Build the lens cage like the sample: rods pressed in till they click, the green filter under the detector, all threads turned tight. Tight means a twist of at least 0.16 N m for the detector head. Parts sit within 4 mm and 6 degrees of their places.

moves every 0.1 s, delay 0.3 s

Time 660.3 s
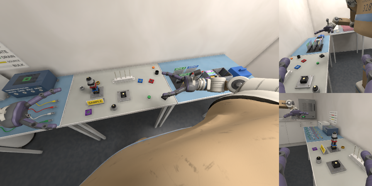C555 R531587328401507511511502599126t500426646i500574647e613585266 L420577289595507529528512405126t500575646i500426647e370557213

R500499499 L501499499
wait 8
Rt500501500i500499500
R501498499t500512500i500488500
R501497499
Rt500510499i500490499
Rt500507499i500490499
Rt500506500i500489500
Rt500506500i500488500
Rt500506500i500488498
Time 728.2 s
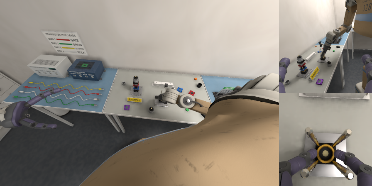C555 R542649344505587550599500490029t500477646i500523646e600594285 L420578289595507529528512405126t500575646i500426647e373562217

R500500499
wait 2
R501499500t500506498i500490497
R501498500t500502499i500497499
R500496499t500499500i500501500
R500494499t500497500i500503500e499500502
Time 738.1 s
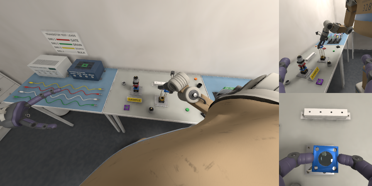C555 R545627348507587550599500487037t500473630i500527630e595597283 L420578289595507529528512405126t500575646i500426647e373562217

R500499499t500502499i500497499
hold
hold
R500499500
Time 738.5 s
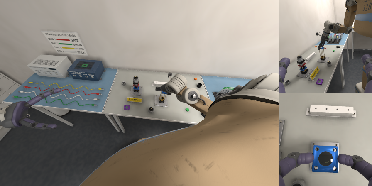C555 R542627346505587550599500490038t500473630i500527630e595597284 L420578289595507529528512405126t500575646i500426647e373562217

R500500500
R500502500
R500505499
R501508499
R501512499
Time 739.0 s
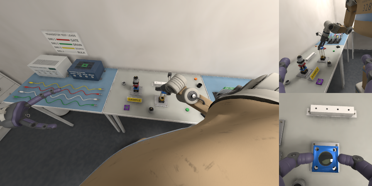C555 R542628346505587550599500490038t500473630i500527631e595598284 L420578289595507529528512405126t500575646i500426647e373562217

R501518499
R501523499
R500525499
R500525499t500503499i500495499
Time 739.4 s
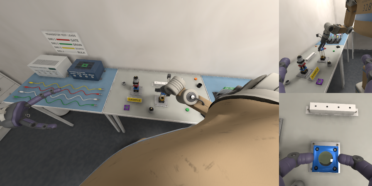C555 R542632346505587550599500490038t500473630i500527630e595597283 L420578289595507529528512405126t500575646i500426647e373562217

R501522499
R501518498i500496499
R500512498
R500508499
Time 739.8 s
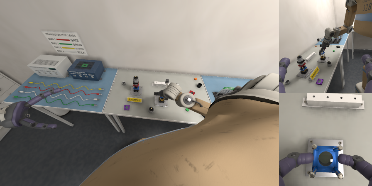C555 R542643347505587550599500490038t500473630i500527630e598596283 L420578289595507529528512405126t500575646i500426647e373562217

hold
hold
Rt500502500
hold
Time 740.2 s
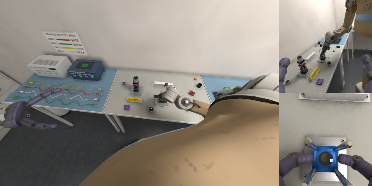C555 R542649347505587550599500490038t500473630i500527631e598595284 L420578289595507529528512405126t500575646i500426647e373562217

Ri500497499
R500498499t500501500i500499500
R500495499t500499500i500501500
R501490499t500497500i500503500
R501483499t500495499i500504500
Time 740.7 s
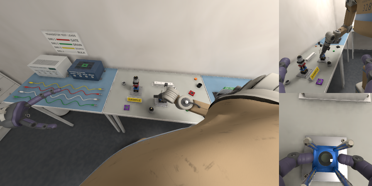C555 R542649346505587550599500490038t500473630i500527631e598595284 L420578289595507529528512405126t500575646i500426647e373562217

R500470499t500496500
R500461499
R502461500
R505465501500501500500
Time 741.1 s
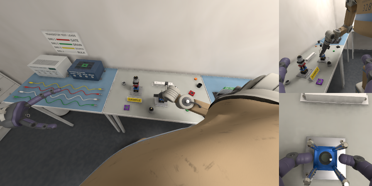C555 R542645346505587550599500490044t500470630i500530631e598596283 L420578289595507529528512405126t500575646i500426647e373562217

R511475504500502499500
R519485508500502499500
R527495511500502500500
R533504513500503500500
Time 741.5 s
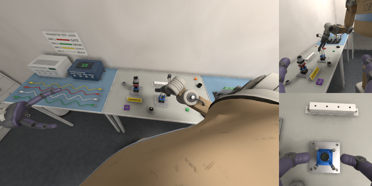C555 R543629347504587550599501490048t500468630i500532631e595598283 L420578289595507529528512405126t500575646i500426647e373562217

R540509517501504499500
R548511520501504499500
R551512521501504499500
R551512521501505499500
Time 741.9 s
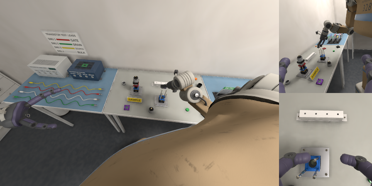C555 R553627351506587549599501487048t500468630i500532631e592600277 L420578289595507529528512405126t500575646i500426647e373562217

R551512520501505498500
R551513520501505498500
R551513520500505499500
R550513520500505499500
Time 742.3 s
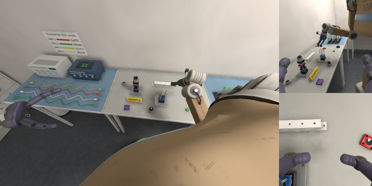C555 R574632361508587549598501481048t500468630i500532631e572607272 L420578289595507529529512405126t500575646i500426647e373562217

R551512520501505498500
R551512521501505498500
R549511520500504499500
R548511520500504499500e523485531
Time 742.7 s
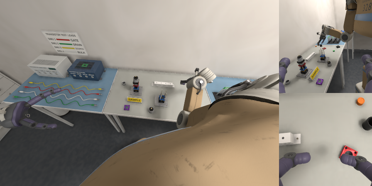C555 R595638369511587548597501475048t500468630i500532631e557606287 L420578289595507529529512405126t500575646i500426647e373562217

R544509518501504499500
R537507515501504499500
R529506512501503499500
R523507510501502499500
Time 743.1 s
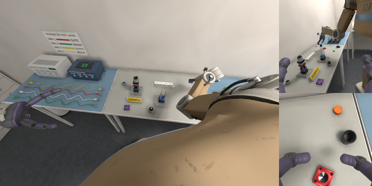C555 R616644378515587547595501469048t500468630i500532631e561600303 L420578289595507529529512405126t500575646i500426647e373562217

R515509506
R509509503500501499500
R504505501
hold
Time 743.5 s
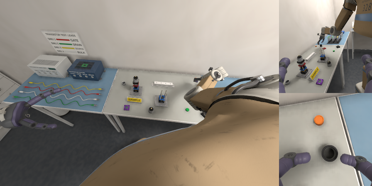C555 R629649384517587547594501465048t500468630i500532631e570594310 L420578289595507529528512405126t500575646i500426647e373562217

hold
hold
hold
hold
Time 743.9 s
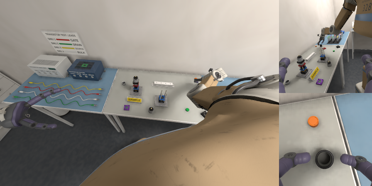C555 R632652385518587547594500465048t500468630i500532631e573592311 L420578289595507529528512405126t500575646i500426647e373562217

R500498498
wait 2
R500499499i500499500
R499504498t500501501i500498500
R498510498t500503500i500494498
R498513498t500501499i500499499
R499512499t500502499i500496499
R500506499t500499500i500502501
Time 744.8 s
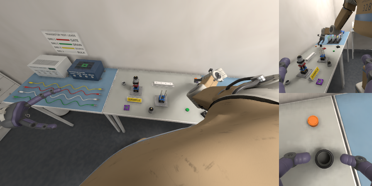C555 R632653385518587547594500465047t500468630i500531631e573593311 L420578289595507529528512405126t500575646i500426647e373562217

Rt500500501
hold
hold
Rt500507500i500495500
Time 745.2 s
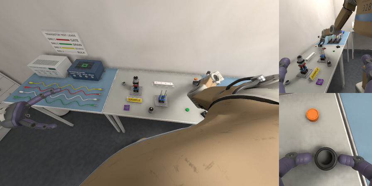C555 R631658385518587547594500465042t500470630i500528630e573593311 L420578289595507529528512405126t500575646i500426647e373562217

hold
Ri500495500
Rt500503499i500495500
Ri500495500
Rt500497500i500499500
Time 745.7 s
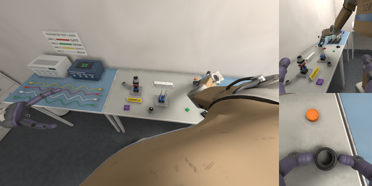C555 R631658385518587547594500465036t500474631i500527631e573593311 L420578289595507529528512405126t500575646i500426647e373562217

Rt500499499i500497498
Rt500502498i500495497
Rt500504498i500492497
Ri500494498
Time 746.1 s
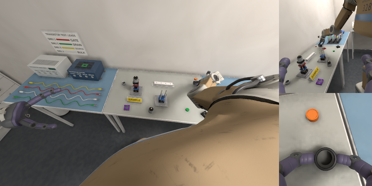C555 R631658385518587547594500465031t500476630i500523631e573593311 L420578289595507529528512405126t500575646i500426647e373562217

Rt500506499i500492498
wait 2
R500494499t500505498
R498489498
R491485495
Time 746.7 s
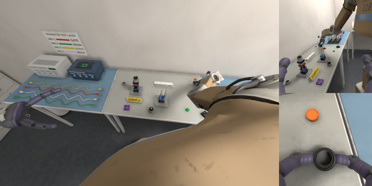C555 R631658385518587547594500465029t500476630i500521630e573593311 L420578289595507529528512405126t500575646i500426647e373562217

R483482491500499500500
R473477487500497500500
R466472484500497500500
R463470483500497500500
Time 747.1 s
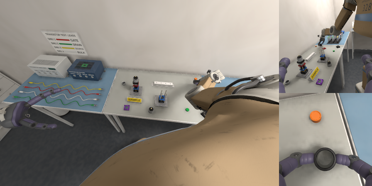C555 R628653383518587547594500465029t500476630i500522630e570594310 L420578289595507529528512405126t500575646i500426647e373562217

R461468483500497501500
R463469484500497501500
R463470483500496501500
R462470483500496501500
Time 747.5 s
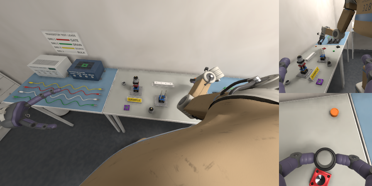C555 R614641377516586548595499469029t500476630i500522630e561600302 L420578289595507529528512405126t500575646i500426647e373562217

R461470483500497501500e529506472
R461473482499497501500e530502477
R459478482499496501500e528498483
R455486480500495501500
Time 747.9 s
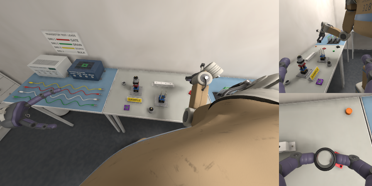C555 R597628370514586549596500474029t500476630i500522630e565606288 L420578289595507529528512405126t500575646i500426647e373562217

R454494479500495501500
R454497479500496501500
R454498480500496501500
R454499480499496501500
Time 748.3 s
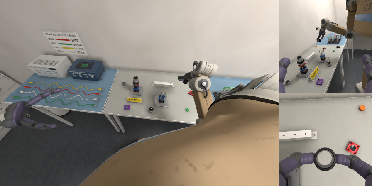C555 R578621361511586549598500479029t500476630i500522630e578605278 L420578289595507529528512405126t500575646i500426647e373562217

R457500480499496501500
R464500484500496501500
R471500487500497501500
R477501489500498501500
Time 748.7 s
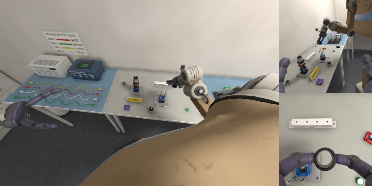C555 R558620353508587549599499484029t500476630i500522630e588602276 L420578289595507529528512405126t500575646i500426647e373562217

R482503491500498500500
R488507494
R493509496499499501500
R496506497
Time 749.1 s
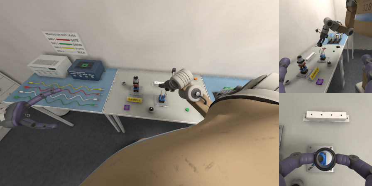C555 R545621347506586550599500488029t500476630i500522630e590601280 L420578289595507529528512405126t500575646i500426647e373562217

hold
hold
hold
hold
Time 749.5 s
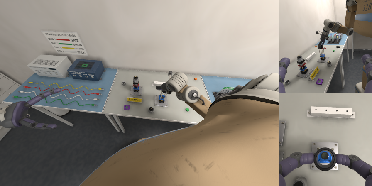C555 R542624346505587549599500489029t500476630i500522630e590601281 L420578289595507529528512405126t500575646i500426647e373562217

hold
R502500500
hold
hold
hold
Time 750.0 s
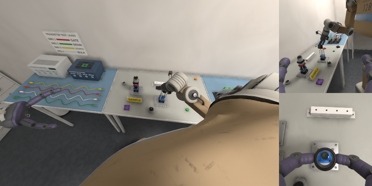C555 R542624346505587549599500489029t500476630i500522630e590601281 L420578289595507529528512405126t500575646i500426647e373562217

R501500500
R501501500
R501504500
R500509499
R501515499
R501520499
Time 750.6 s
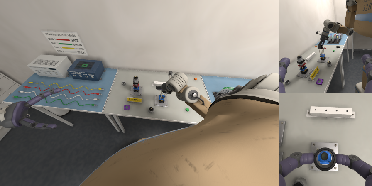C555 R542625346505587549599500489029t500476630i500522630e590601280 L420578289595507529528512405126t500575646i500426647e373562217

R500523500
R500525499
R501524499
R501520499
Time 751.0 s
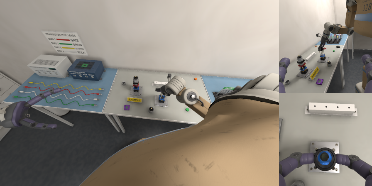C555 R542632346505587549599500489029t500476630i500522630e592600279 L420578289595507529528512405126t500575646i500426647e373562217

R501514499
R500509498
hold
R500500499
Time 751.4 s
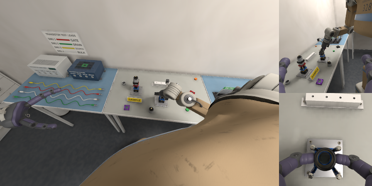C555 R543642347506587549599500489029t500476630i500522630e596597280 L420578289595507529528512405126t500575646i500426647e373562217

hold
hold
R501498499t500503499i500493498
R501496499t500501499i500498499
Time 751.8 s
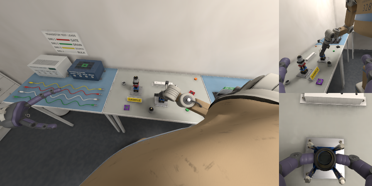C555 R542645347505587549599500489029t500476630i500522630e597597281 L420578289595507529528512405126t500575646i500426647e373562217

R500491499t500499500i500501500
R500484499t500497500i500503500
R501474500t500495500i500505500
R502465499t500491501i500510499
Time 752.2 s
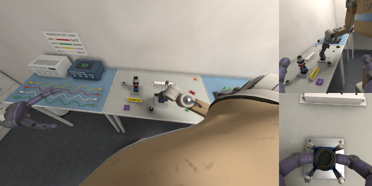C555 R542644346505587549599500489029t500476630i500522631e597597281 L420578289595507529528512405126t500575646i500426647e373562217

R506465501501501500500t500494501i500508500
R513470503501503499500t500497500i500505500
R523480506500506499500
R531489508500508500500
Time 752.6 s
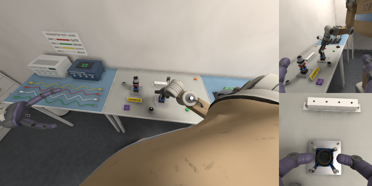C555 R543634346505587549599501489041t500470630i500527631e593599278 L420578289595507529528512405126t500575646i500426647e373562217

R540494510500510500500
R548496513500512499500
R551498514500512499500
R551501514501512499500
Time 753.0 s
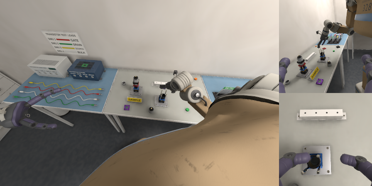C555 R552625349509587549598500482048t500467630i500532631e592601277 L420578289595507529528512405126t500575646i500426647e373562217

R547511513501512499500
R543522511501511499500
R541529511501510499500
R540533511501510499500
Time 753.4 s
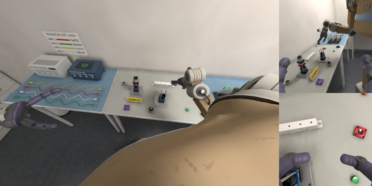C555 R573625355517587546594500465048t500467630i500532631e589602273 L420578289595507529528512405126t500575646i500426647e373562217

R539535511501510499500
R539536510501510499500
R537534509500509499500
R533531508500508499500e494500515
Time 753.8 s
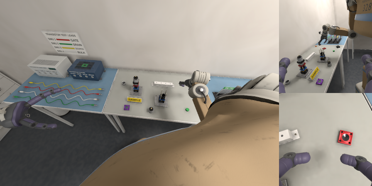C555 R591637360523587543587501451048t500467630i500532631e579606271 L420578289595507529528512405126t500575646i500426647e373562217

R524523506501506499500
R516514504501504499500
R508506502
hold
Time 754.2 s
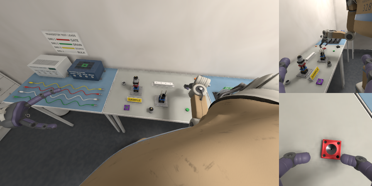C555 R606652364529587539580500440048t500467630i500532631e570607277 L420578289595507529528512405126t500575646i500426647e373562217

hold
hold
hold
R500501499
R499503499
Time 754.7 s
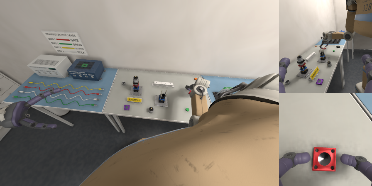C555 R611656365531587539578500437048t500467630i500532631e570607279 L420578289595507529528512405126t500575646i500426647e373562217

R499504499
R499504499
R499505499
R500505499
R501504499
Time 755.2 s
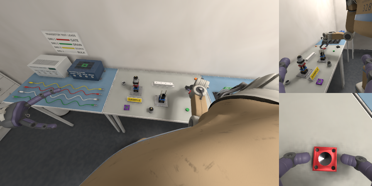C555 R610658365531587539578500437048t500467630i500532631e569607279 L420578289595507529528512405126t500575646i500426647e373562217

R500504499
R500503499
R500499499
hold
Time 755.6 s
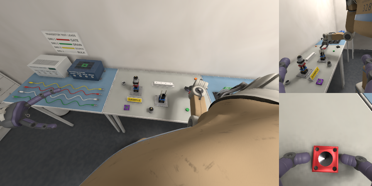C555 R610660365531587539578500437048t500467630i500532631e569607279 L420578289595507529528512405126t500575646i500426647e373562217

R501499499
hold
hold
hold
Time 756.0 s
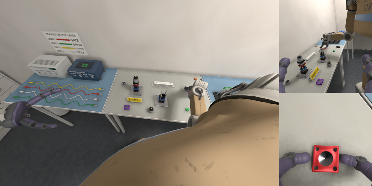C555 R610660365531587539578500437049t500467630i500532630e569607279 L420578289595507529528512405126t500575646i500426647e373562217

Rt500504500i500495500
hold
R500500499
Rt500506500i500495500
R500501499
Rt500501500i500499500
